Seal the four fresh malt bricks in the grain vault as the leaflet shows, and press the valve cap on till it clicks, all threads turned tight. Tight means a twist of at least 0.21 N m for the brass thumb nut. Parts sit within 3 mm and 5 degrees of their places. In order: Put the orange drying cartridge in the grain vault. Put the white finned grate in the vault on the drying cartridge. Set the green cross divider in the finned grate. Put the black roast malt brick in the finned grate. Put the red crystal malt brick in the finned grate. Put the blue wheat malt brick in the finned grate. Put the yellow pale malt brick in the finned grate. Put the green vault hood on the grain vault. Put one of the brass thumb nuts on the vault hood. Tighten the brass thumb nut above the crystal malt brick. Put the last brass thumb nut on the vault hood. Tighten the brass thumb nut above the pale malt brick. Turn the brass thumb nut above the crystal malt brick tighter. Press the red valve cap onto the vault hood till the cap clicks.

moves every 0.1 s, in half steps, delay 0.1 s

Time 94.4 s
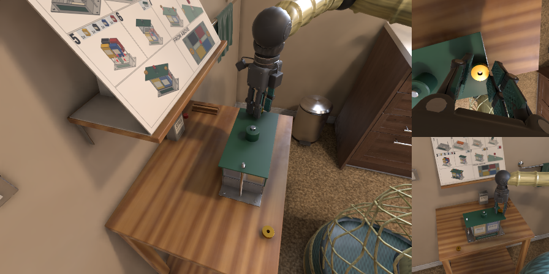C546 R536600376500600501572499569037e621543461

R500500500500398498500e500512502
R500500498500398500500
R500500498500398500500
R500498500502398500500e498506498
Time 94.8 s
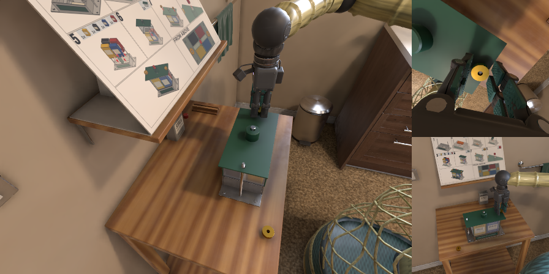C546 R536600376500600501503499600037e621546461

R500500500502398500500
R500500500500398498500e498512500
R500500500500398498500
R500502498500398500500
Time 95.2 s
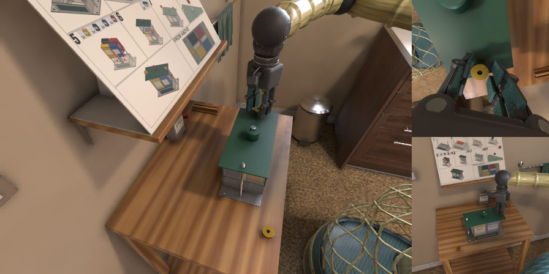C546 R536600376501600501433500574037e621547461

R500500498500398500500e500508500
R500498500500398500500
R500500500500398500500e500512502
R500498500500398500500
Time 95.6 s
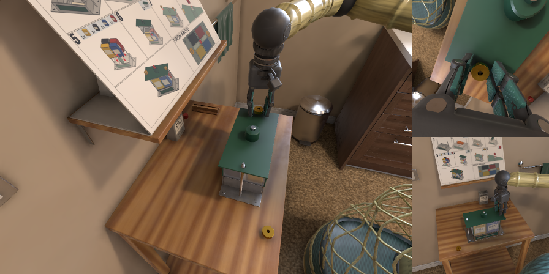C546 R536601376500600501401500516037e621549461

R500500500502398500500e498506498
R500502500502400500500
R500500500500398500500
R500498498500398500500e498504498
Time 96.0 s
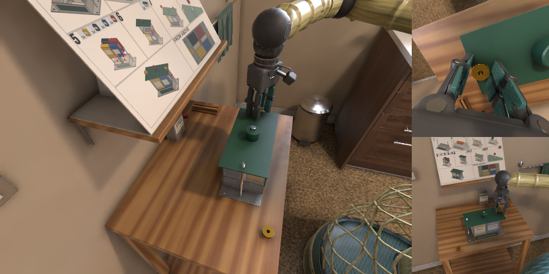C546 R536600377500600501424501435037e620550461

R502500498502398498500
R500500500502398498500e498510500
R498498500500398500500
R500500498500402500500
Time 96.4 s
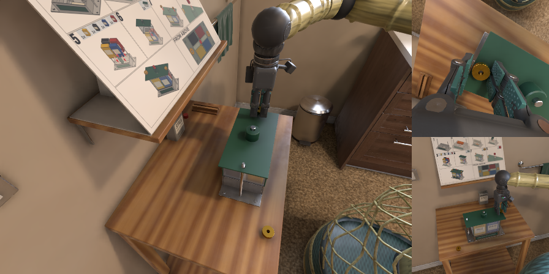C546 R536600376500600501491501400037e620551461

R502502500500418500500e500508500
R500500500500442500500
R500500500500468500500
hold
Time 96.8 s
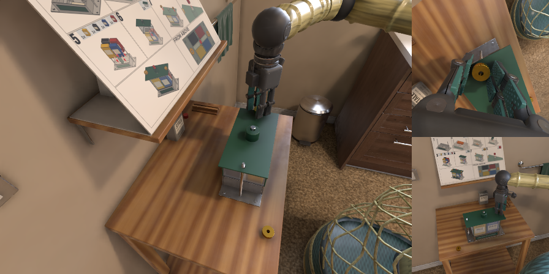C546 R536600377500600501544501410037e620553461

hold
hold
R500500500500502500482
R500500500500506500500
R500500498500514500500
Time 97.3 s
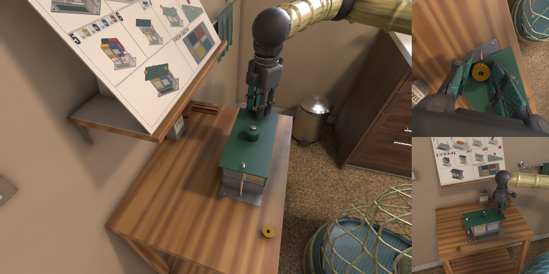C546 R536600376500600501545501411036e620552461

R500500500500526500500
R500500500500548500500e498500498
R500500500500570500500
R500500500500588500500e500498500
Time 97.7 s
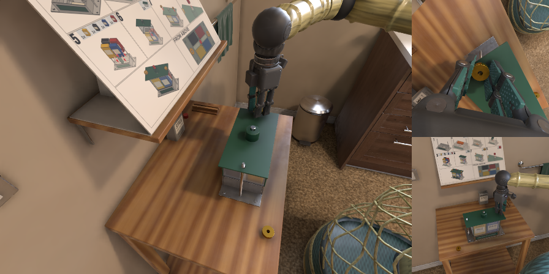C546 R536600376500600501525501403027e620552461

R500500500500598500500
R500500500498602500500e502498502
R500500500498602500500
R500500500500604500500e502498502
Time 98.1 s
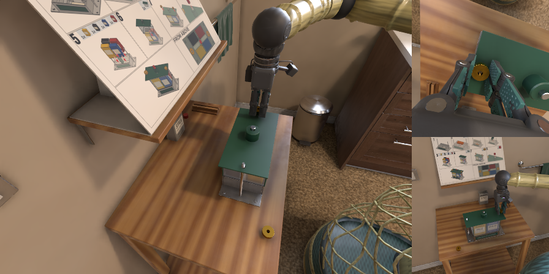C546 R536600376500600501456501410027e620551461

R500500500500604502500
R500500500500602502500
R500500500500602502500e502496502
R500500500500602502500
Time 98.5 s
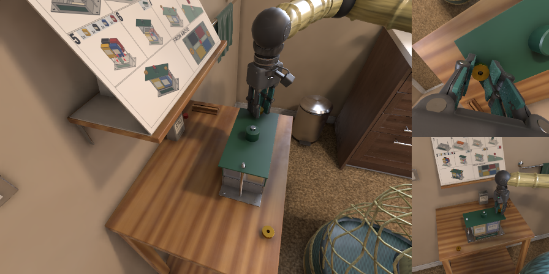C546 R536600376500600501406501467027e620550461

R500500500500602502500
R500500500500604502500e504492502
R500500500500604502500
R498500500500602502500e502500502
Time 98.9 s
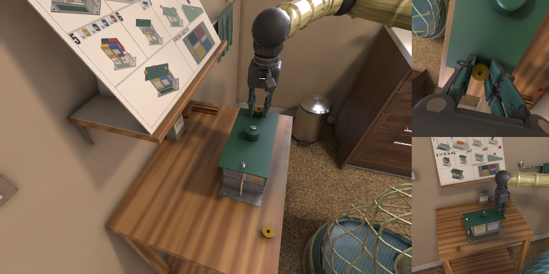C546 R536600376500600501409500542027e621548461

R498500500500602502500
R498500500500604502500
R498500500500604502500e502490500
R498500500500602502500
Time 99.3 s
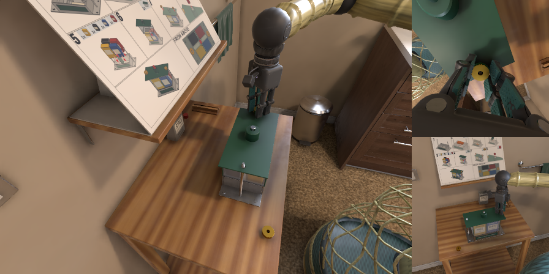C546 R536600376500600501456499590027e621547461

R498500500500602502500e500496500
R498500500500602502500
R498500500500602502500
R498500500500604500500e502490500
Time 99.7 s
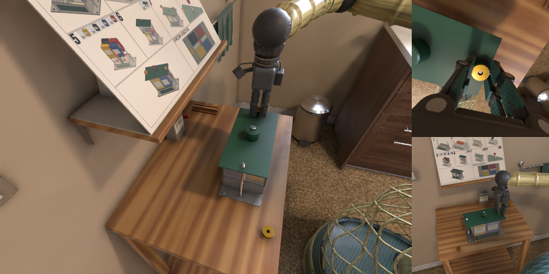C546 R536601376500600501531499595027e621545461

R498500500500602502500
R500500500500602502500e502492500
R500500500500604502500
R500500500500602502500e502496502
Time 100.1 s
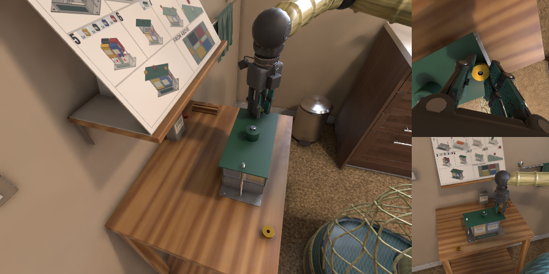C546 R536601376500600501593499537027e621543461

R500500500500586502500
R500500500500564502500
R500500500500536502500
R500500500500514502500
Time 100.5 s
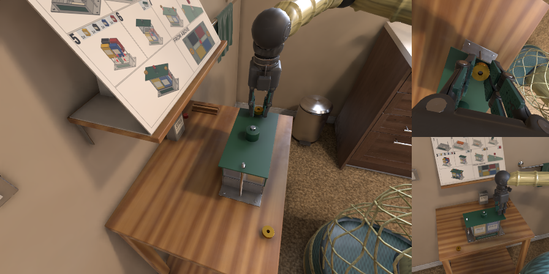C546 R536601376500600501597500474027e621541460

hold
hold
R500500500500494500510
R500500500500486500500
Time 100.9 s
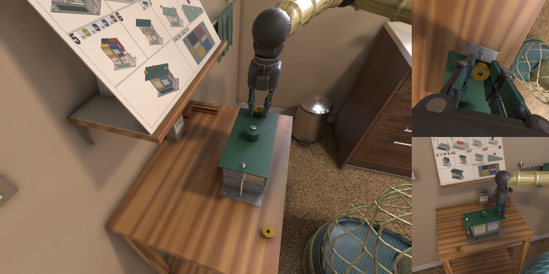C546 R536601376500600501595500468027e621541461

R500500500502466502500
R500498500502444502500e500512502
R500498498500420500500
R500500500500404500500
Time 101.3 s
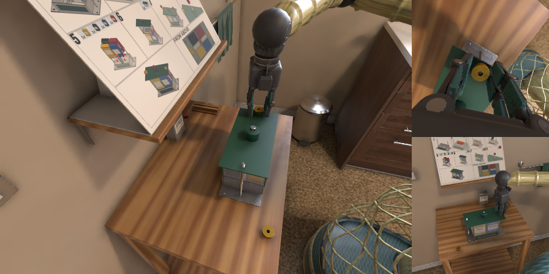C546 R536600376500600501600501493037e621542461

R500500500500400500500e500512502
R500500498500398500500
R500500498500398500500
R500500500500398500500e500508500
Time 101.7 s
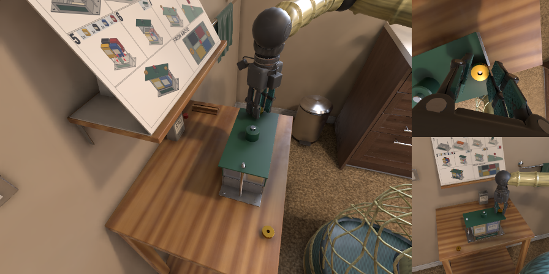C546 R536601376500600501579500562037e621544461

R500500500500398500500
R500500500500398500500e498514500
R500498500500398500500
R500500498500398500500
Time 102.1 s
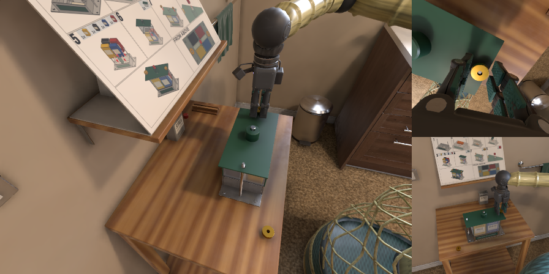C546 R536600377500600500513500599037e621546461

R500500498500398500500e498512500
R500500500500398500500
R500502500500398500500
R500500500500398500500e498508498
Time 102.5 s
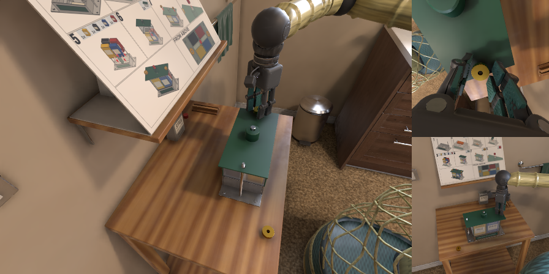C546 R536601376501600500440500580037e621548461

R500498498500398500500
R500500500500398500500e498508498
R500498500500398500500
R500500500500398500500e498512500
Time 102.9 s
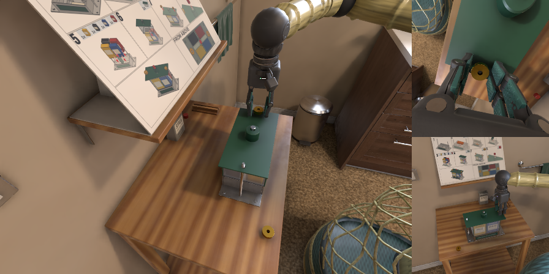C546 R536600376501600500401501516037e621549461

R500498500500398500500
R500502498500398500500
R500502498500398502500e498508498
R500498500500398502500
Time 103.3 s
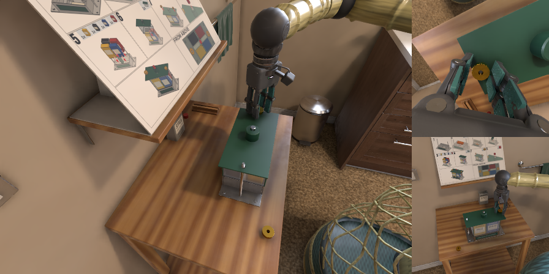C546 R536601376501600500418501442037e620551461

R500498500500398500500e500504500
R500498500502398500500
R500500498502398500500e498506498
R500500500500402500500
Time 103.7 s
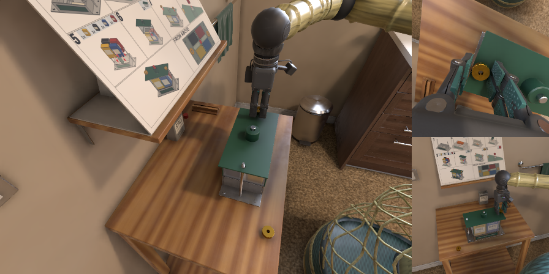C546 R536601376501600501482501402037e620552461

R500500500500418500500
R500498500500440500500
R502500498500468500500
hold
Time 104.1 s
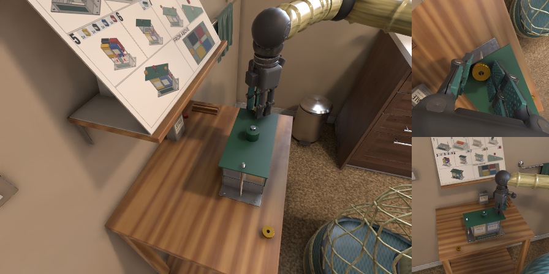C546 R536600376500600501542501409037e620552461

hold
R500500500500502500481
R500500500500506500500
R500500500500514500500
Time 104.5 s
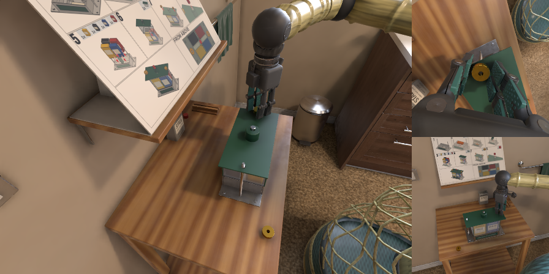C546 R536601376500600501546501411032e620552461

R498500500500526500500
R498500500500550500500
R498500500500572500500e500498500
R498500500500588500500
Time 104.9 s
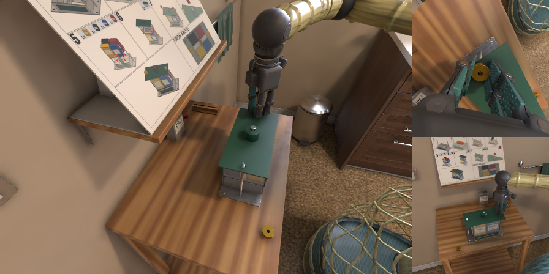C546 R536601376500600501526501403026e620551461

R498500500500598500500e500496500
R498500500500604500500
R498500500500606500500e502496502
R498500502500604500500
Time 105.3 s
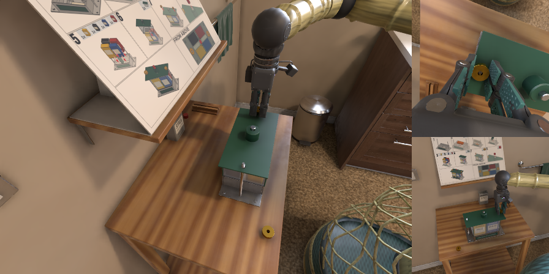C546 R536601376501600501457501410026e620550461

R498500502500604500500
R498500502500604500500e502490500
R498500502500604500500
R500500502500606500500e502498502
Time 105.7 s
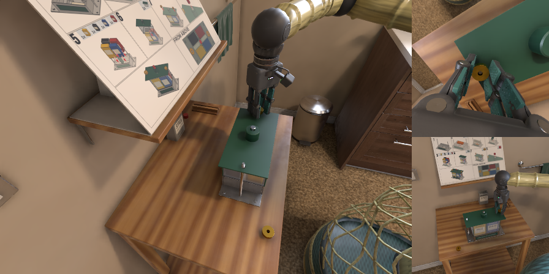C546 R536601376501600501406501466026e621549461

R500500502500604502500
R500500502500604502500
R500500500500604500500e502490500
R500500500500604500500
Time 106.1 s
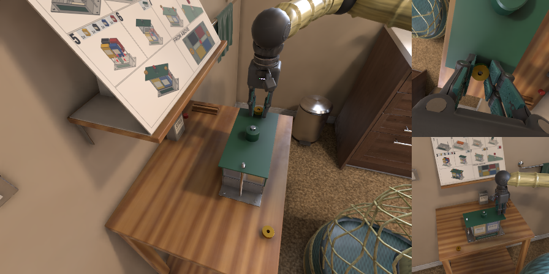C546 R536601376500600500409500542026e621547461

R500500500500604500500e502490500
R500500500500604500500
R500500500500604500500e502490500
R500500500500602500500
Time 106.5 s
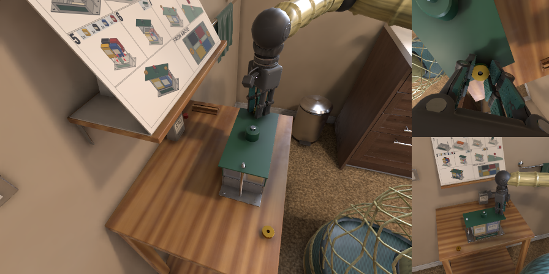C546 R536601376500600500465500594026e621544461

R500500500500602500500e500490498
R500500500500604500500
R500500500500602500500e500490498
R500500500500602500500
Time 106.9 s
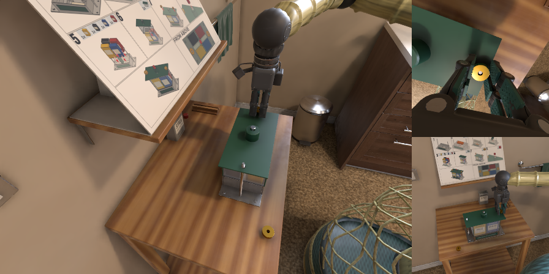C546 R536601376500600501541499591026e622542461

R500500500500604500500e500490498
R500500500500604500500
R500500500500602500500e500490498
R500500500500600500500
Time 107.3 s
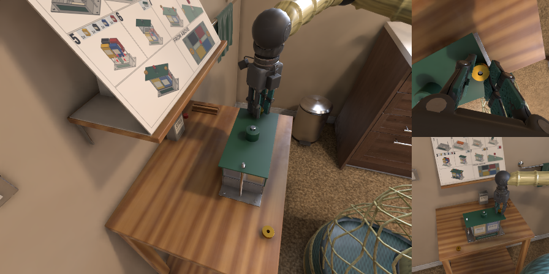C546 R536601376500600501593500536026e622539460

R500500500500586500500
R500500500500566500500e500492498
R500500500500538500500
R500500500500514500500
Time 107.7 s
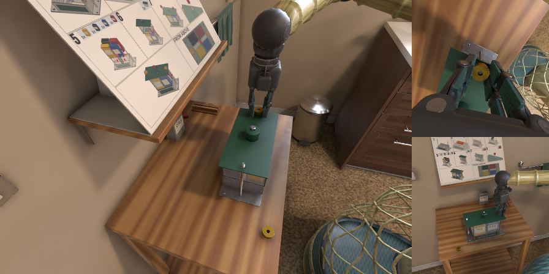C546 R536601376500600501596500474026e622537460

hold
hold
R500500500500496500510
R500500500500488500500
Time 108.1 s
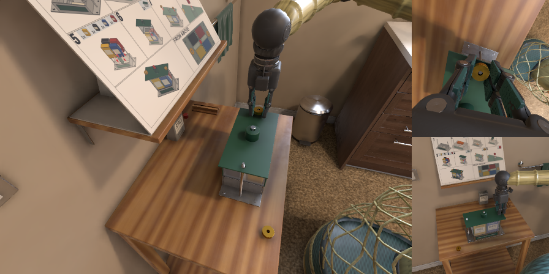C546 R536601376500600501595500468026e622537460

R500500500500466500500
R500500498500442500500
R500500498500420500500e498516502
R500500498500404500500
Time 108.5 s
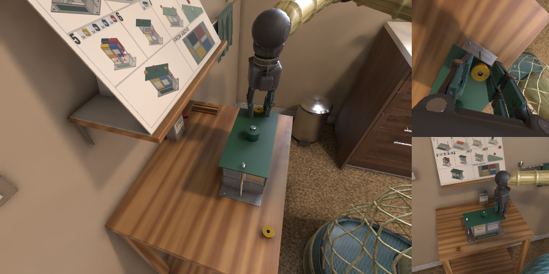C546 R536601376500600501600500500037e622537460

R500500500500398500500e498518502
R500498500500398500500
R500500500500398500500
R500500500500398500500e498512500
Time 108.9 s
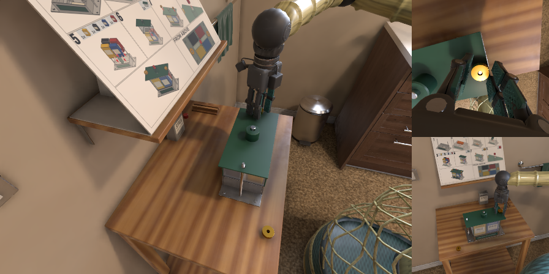C546 R536601376500600501573499569037e622541460

R500500500500398500500
R500500500500398500500e498514500
R500498498500398500500
R500500498500398500500e496512498
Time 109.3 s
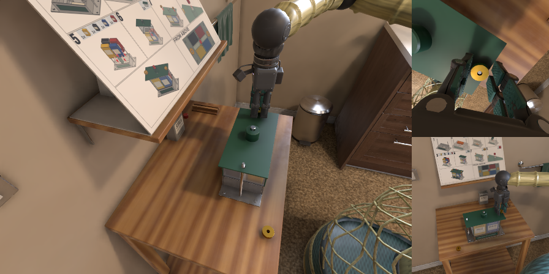C546 R536601377500600501504499600037e621543461

R500500500500398500500
R500500500500398500500e498512500
R500500500502398500500
R500500498502398500500e496512498
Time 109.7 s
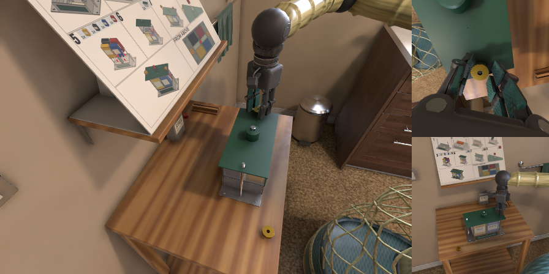C546 R536601376500600501433500574037e621545461

R500498498500398500500
R500500500500398498500
R500500500500398498500e498510500
R500500500500398500500
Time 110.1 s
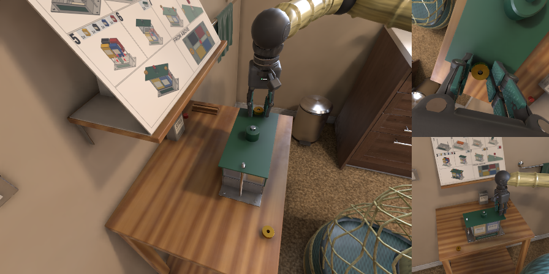C546 R536601377501600501401501516037e621547461

R500500500500398500500e500514502
R500500500500398500500
R500500498500398500500
R500500498502398500500e498504498
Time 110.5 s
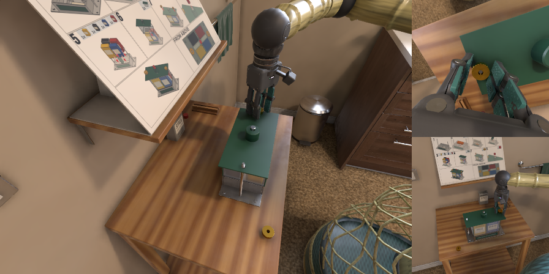C546 R536601377501600501424501435037e620550461

R500500500502398500500
R500500500500398500500e498508498
R500498500500398500500
R500500500500402498500e498512500
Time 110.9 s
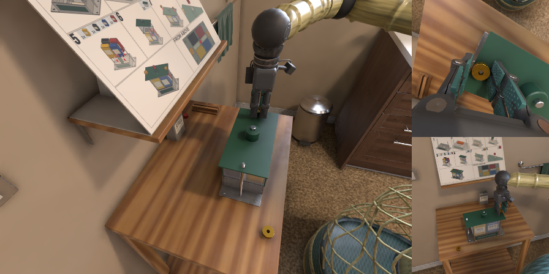C546 R536601376500600501491501400037e620551461

R500500500500418500500
R500502498500440500500
R502500500502468500500
hold
